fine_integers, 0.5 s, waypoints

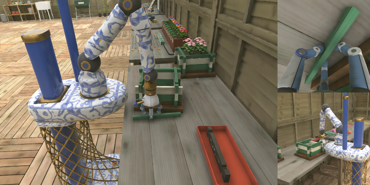R 356 -56 16, 0 0 -100, 1 100 0, 36, tips 0 -9 146, 23 18 147, -33 22 147. Base. Camera 321 -915 661, -2 87 -49, 100 0 -5
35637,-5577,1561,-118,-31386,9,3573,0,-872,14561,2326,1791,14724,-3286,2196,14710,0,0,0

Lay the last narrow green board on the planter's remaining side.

35637,-5577,8561,-114,-31374,-17,2073,0,-187,14420,2083,739,14526,-3175,1780,14725,-6,-3,-2
